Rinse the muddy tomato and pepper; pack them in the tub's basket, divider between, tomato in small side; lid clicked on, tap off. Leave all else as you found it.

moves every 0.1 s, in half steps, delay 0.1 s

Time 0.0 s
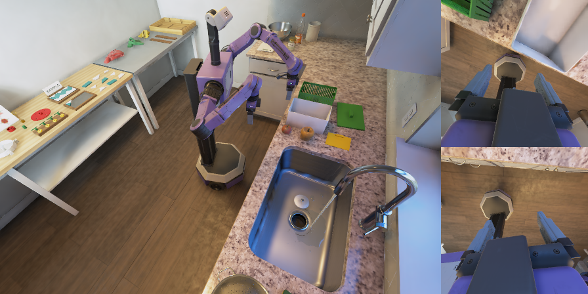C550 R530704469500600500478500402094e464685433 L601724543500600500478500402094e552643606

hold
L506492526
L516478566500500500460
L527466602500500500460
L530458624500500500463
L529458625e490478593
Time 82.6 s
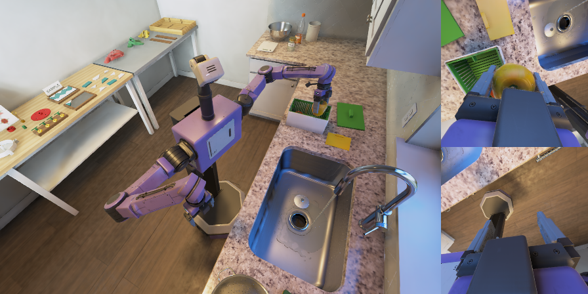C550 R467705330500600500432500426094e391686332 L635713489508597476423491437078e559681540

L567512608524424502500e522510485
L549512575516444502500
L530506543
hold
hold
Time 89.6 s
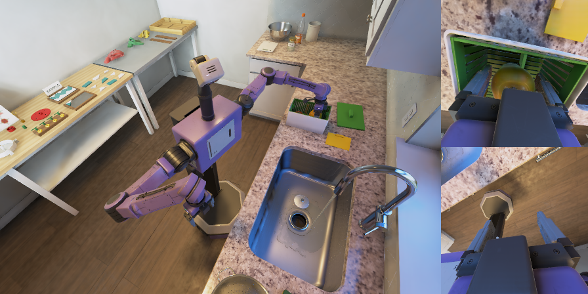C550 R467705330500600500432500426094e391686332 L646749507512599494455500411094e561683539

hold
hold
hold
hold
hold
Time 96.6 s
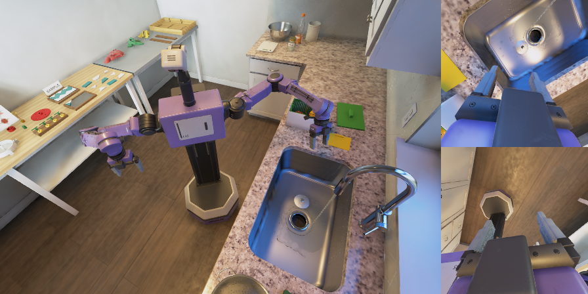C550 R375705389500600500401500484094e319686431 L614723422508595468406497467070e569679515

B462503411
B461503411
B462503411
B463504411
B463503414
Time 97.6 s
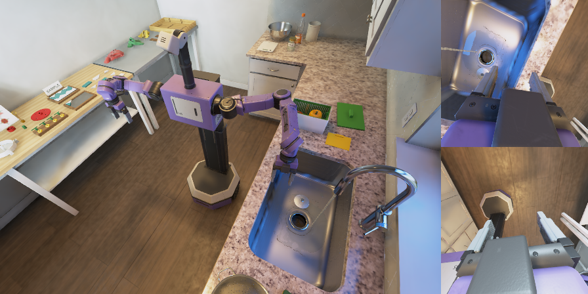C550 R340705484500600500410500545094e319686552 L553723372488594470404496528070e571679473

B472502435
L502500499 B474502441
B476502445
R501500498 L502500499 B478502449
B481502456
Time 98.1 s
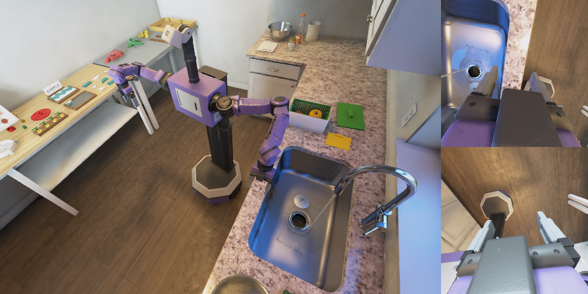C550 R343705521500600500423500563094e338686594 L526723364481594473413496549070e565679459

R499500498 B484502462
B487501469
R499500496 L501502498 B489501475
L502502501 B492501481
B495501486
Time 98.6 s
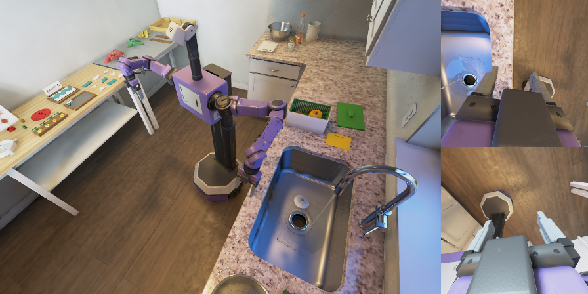C550 R347705540500600500431500572094e353686614 L511723363478594476419497559070e560679452

R501500498 L502500501
B496501498
L501500498 B490501502
B482501506
B474501511
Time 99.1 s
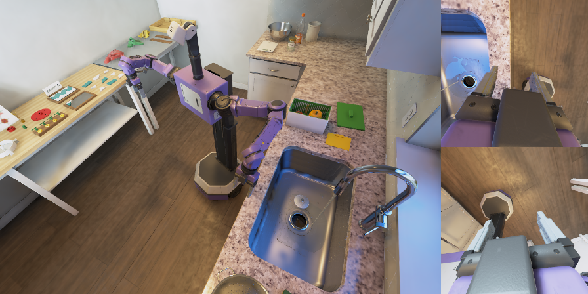C550 R349705543500600500432500573094e357686619 L510723364478595476420497560070e561679452

B467500517
B459500521
L504500501 B453499524
B447499525
R501498502 B442498527
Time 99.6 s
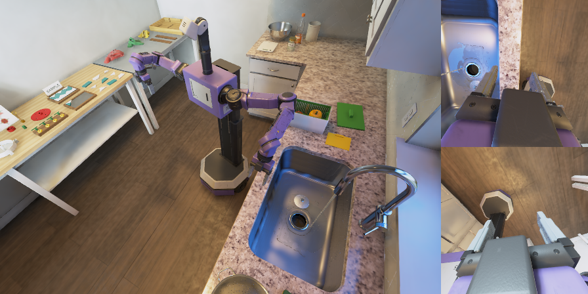C550 R364705553500600500429500571094e367686628 L532723380479595475418497557070e576679467

B436498527
B432497528
B429497528
B427497527
R500500500 B424497526
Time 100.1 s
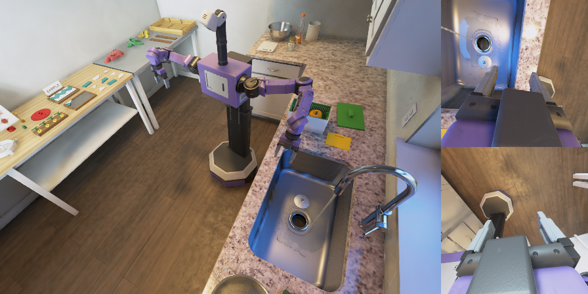C550 R387704568500600500423500564094e384685642 L570723410481594474413496550070e605679500

B423497526
B424497525
B425497524
B426497523
B428497521
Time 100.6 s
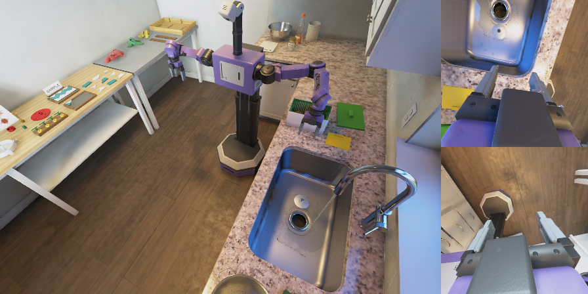C550 R413704588500600500418500557094e402685662 L609723449483594472409496542070e636679541

B432498519
B436498517
R498502499 L496500499 B441498516
B446498516
B452498513
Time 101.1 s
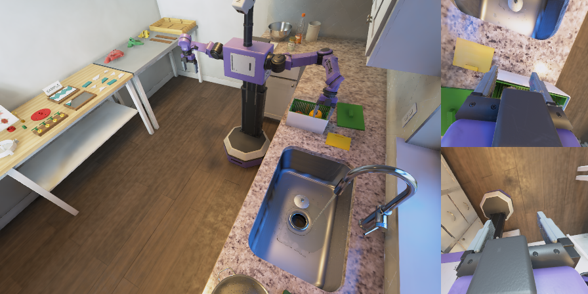C550 R432704608500600500414500551094e416685681 L638723483485594470406496535070e659679578

B458499511
B465499508
B473499507
R497500497 B481499505
B489499502
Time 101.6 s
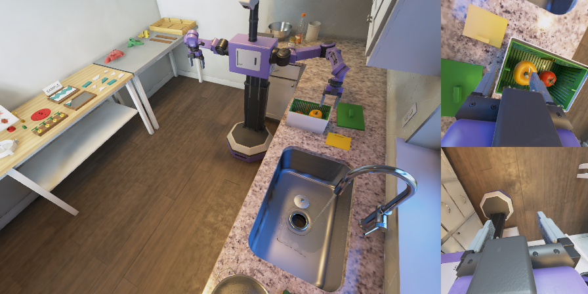C550 R443704621500600500412500547094e424686693 L654723504487594470405496531070e671679601

hold
hold
hold
hold
hold
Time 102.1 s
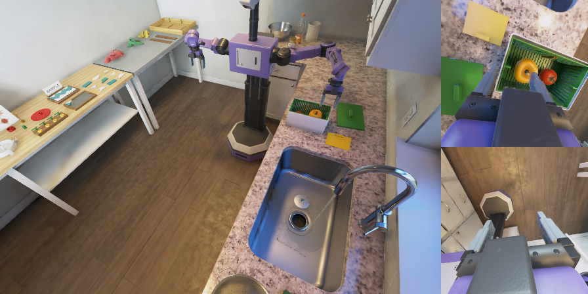C550 R443705622500600500412500547094e426686696 L654723504487595470405497531070e673679604

hold
hold
hold
hold
hold
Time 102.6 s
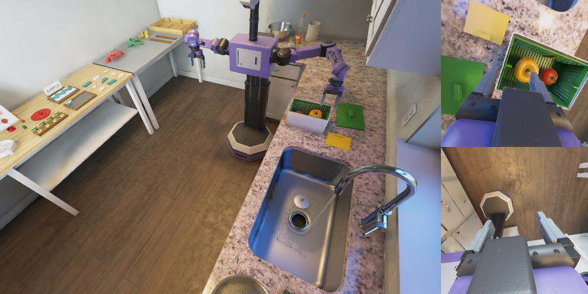C550 R443704621500600500412500547094e426685695 L654723505487594470405496531070e673679604

hold
B500500500
hold
hold
hold
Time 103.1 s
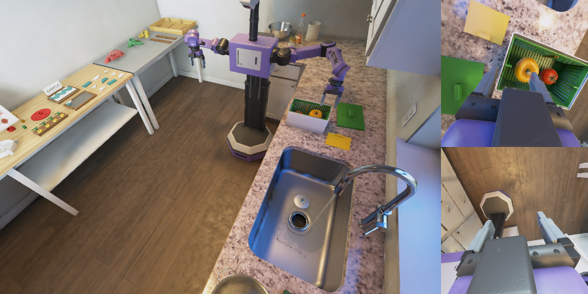C550 R443704621500600500412500547094e426685695 L654723505487594470405496531070e673679604

hold
hold
hold
hold
hold
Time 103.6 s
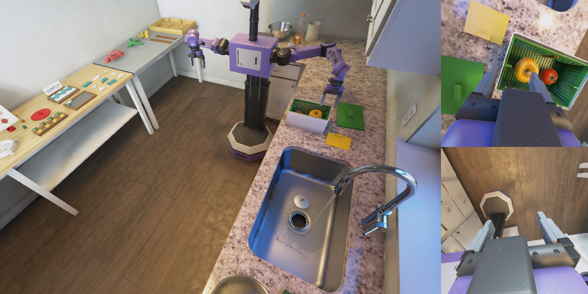C550 R443704621500600500412500547094e426685695 L654723505487594470405496531070e673679604

hold
hold
hold
hold
hold
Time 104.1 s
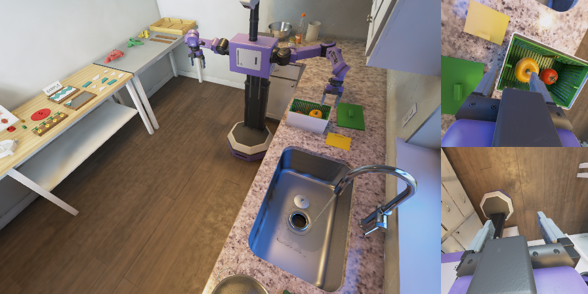C550 R443704621500600500412500547094e426685695 L654723505487594470405496531070e673679604

hold
hold
hold
hold
hold
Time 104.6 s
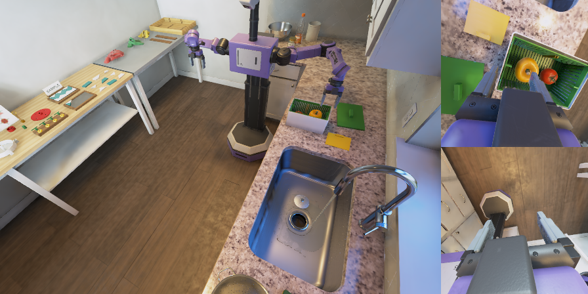C550 R443704621500600500412500547094e426685695 L654723505487594470405496531070e673679604

hold
hold
hold
hold
hold
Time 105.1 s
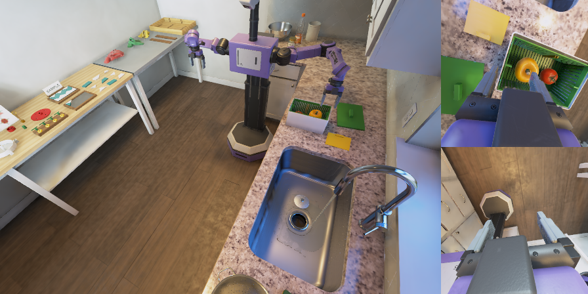C550 R443704621500600500412500547094e426685695 L654723505487594470405496531070e673679604

hold
hold
hold
hold
hold
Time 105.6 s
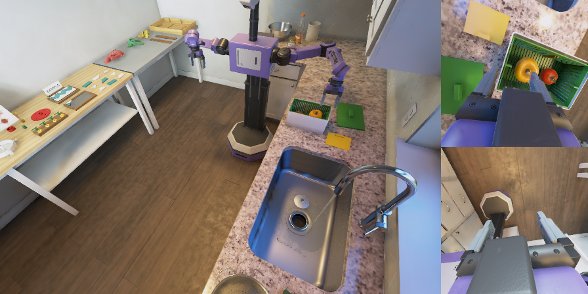C550 R443704621500600500412500547094e426685695 L654723505487594470405496531070e673679604

hold
hold
hold
hold
hold
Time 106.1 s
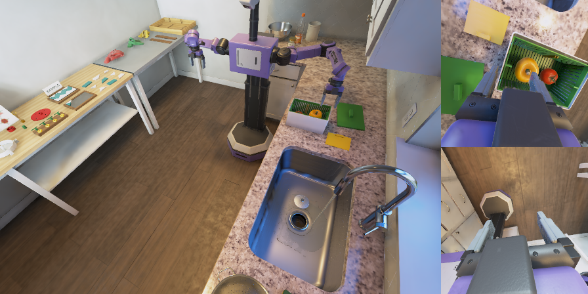C550 R443704621500600500412500547094e426685695 L654723505487594470405496531070e673679604

hold
hold
hold
hold
hold
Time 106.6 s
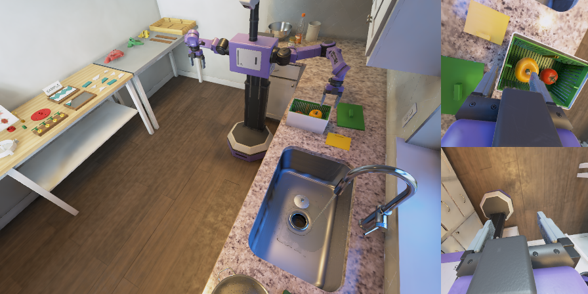C550 R443704621500600500412500547094e426685695 L654723505487594470405496531070e673679604

hold
hold
hold
hold
hold
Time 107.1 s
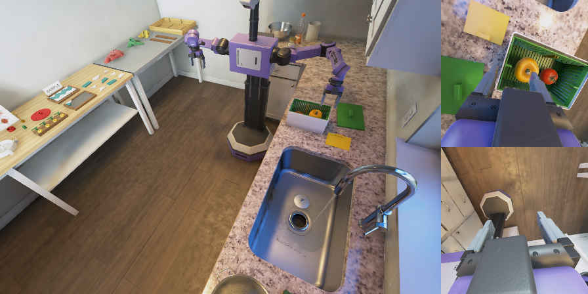C550 R443704621500600500412500547094e426685695 L654723505487594470405496531070e673679604

hold
hold
hold
hold
hold
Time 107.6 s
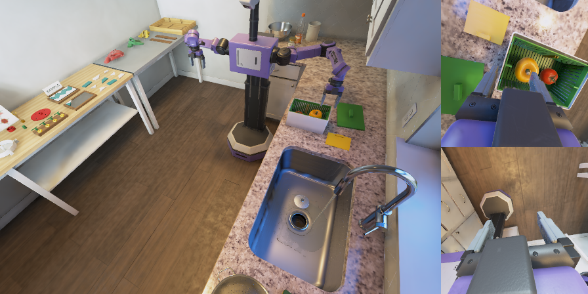C550 R443704621500600500412500547094e426685695 L654723505487594470405496531070e673679604

hold
hold
hold
hold
hold
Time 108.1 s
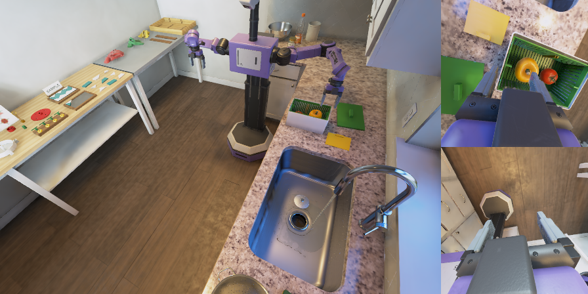C550 R443704621500600500412500547094e426685695 L654723505487594470405496531070e673679604

hold
hold
hold
hold
hold
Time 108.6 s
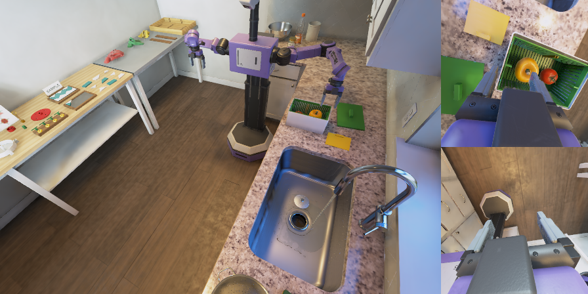C550 R443704621500600500412500547094e426685695 L654723505487594470405496531070e673679604

hold
hold
hold
hold
hold
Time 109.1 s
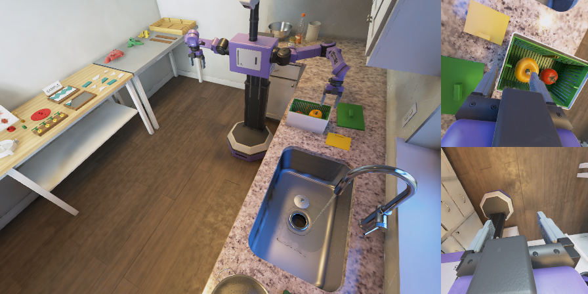C550 R443704621500600500412500547094e426685695 L654723505487594470405496531070e673679604

hold
hold
hold
hold
L528492472486506505500
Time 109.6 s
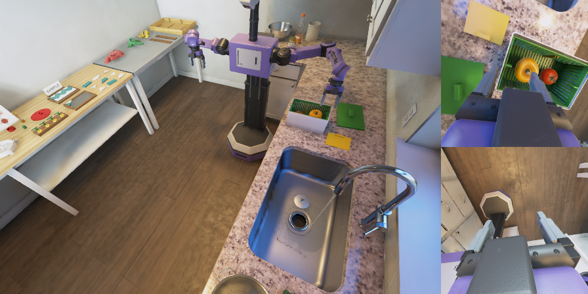C550 R443704621500600500412500547094e426685695 L654723505487594470405496531070e673679604

L556486444473512509500
L580498422463514513500
L586518417463514513500
L582546422466510510500
L572566430469510508500
